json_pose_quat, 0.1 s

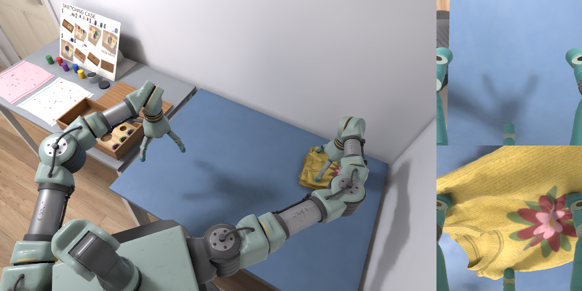R 292 -766 64, 0 0 -100, -100 4 0, 142, tips 0 -82 147, 71 41 147, -71 41 146. L 501 -146 199, 0 0 -100, 100 -3 0, 142, tips 0 82 146, 71 -41 146, -71 -41 146. Base. Camera -152 -132 1016, 57 -20 -79, -32 -95 1
{"right": {"position": [0.292, -0.766, 0.064], "rotation": [0.001, -0.691, 0.723, -0.001], "gripper": 0.142, "thumb": [0.000, -0.082, 0.147], "index": [0.071, 0.041, 0.147], "middle": [-0.071, 0.041, 0.146]}, "left": {"position": [0.501, -0.146, 0.199], "rotation": [0.001, -0.718, -0.696, 0.000], "gripper": 0.142, "thumb": [0.000, 0.082, 0.146], "index": [0.071, -0.041, 0.146], "middle": [-0.071, -0.041, 0.146]}, "base": [0.000, 0.000, 0.000]}

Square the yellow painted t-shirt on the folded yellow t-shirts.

{"right": {"position": [0.292, -0.766, 0.075], "rotation": [0.000, -0.691, 0.723, -0.001], "thumb": [0.000, -0.081, 0.147], "middle": [-0.070, 0.040, 0.146]}, "left": {"rotation": [0.001, -0.717, -0.697, 0.000], "index": [0.071, -0.041, 0.147]}}
